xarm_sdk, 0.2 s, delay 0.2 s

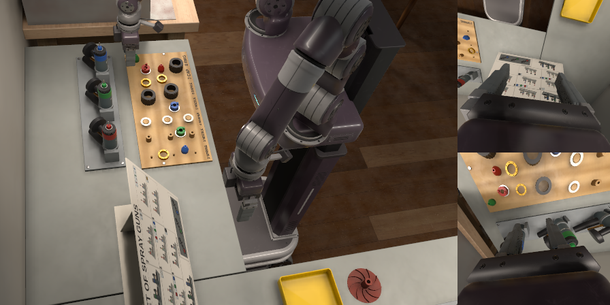R 458 -272 178, 1 0 -100, 0 100 0, 49. L 282 364 358, 0 1 -100, 0 100 1, 94. Base. Camera 563 840 1315, -25 -51 -82, -96 22 15
right.set_servo_cartesian([457.7, -272.2, 177.9, 180.0, 0.8, -179.9])
right.set_gripper_position(446)
left.set_servo_cartesian([282.3, 364.5, 357.8, 179.7, -0.1, -180.0])
left.set_gripper_position(850)
base.move(0.0, 0.0, 0.0)

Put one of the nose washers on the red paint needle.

right.set_servo_cartesian([377.7, -208.0, 152.7, 179.9, 0.1, -179.9])
left.set_servo_cartesian([282.5, 364.4, 357.9, 179.8, 0.0, -180.0])
base.move(-0.2, -0.2, 0.0)
